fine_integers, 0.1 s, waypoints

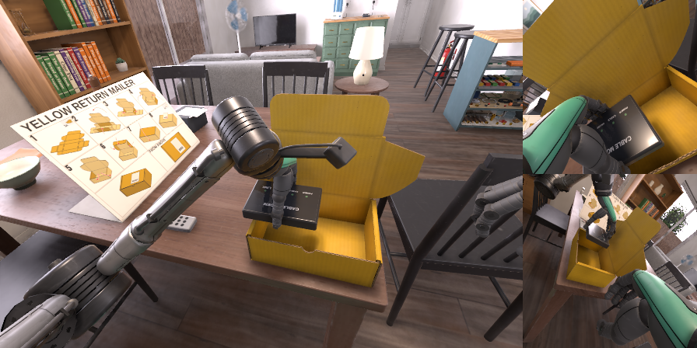R 503 -214 889, 7 21 -97, 41 88 22, 34, tips 15 22 124, 21 71 125, 4 71 125, -13 72 122, -27 74 110. L 525 109 875, 0 0 -100, -100 -1 0, 92, tips 14 6 124, 21 -101 125, 4 -101 126, -12 -100 122, -28 -97 106. Base. Head 18 22. Camera 209 29 1186, 75 29 -60, 30 -95 -8
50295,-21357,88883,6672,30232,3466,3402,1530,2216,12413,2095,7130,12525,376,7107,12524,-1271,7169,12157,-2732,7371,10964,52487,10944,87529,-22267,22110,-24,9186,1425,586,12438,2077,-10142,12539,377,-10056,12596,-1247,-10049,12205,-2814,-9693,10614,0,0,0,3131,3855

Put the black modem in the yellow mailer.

50241,-21334,88846,6552,30344,3474,3294,1567,2213,12409,2093,7063,12525,379,7110,12476,-1272,7136,12149,-2726,7368,10966,52891,7381,87387,-22111,22325,-106,7713,1393,-1528,12657,2015,-8699,12808,397,-9600,12635,-1227,-9696,12270,-2820,-9688,10617,-31,8,4,3039,3976
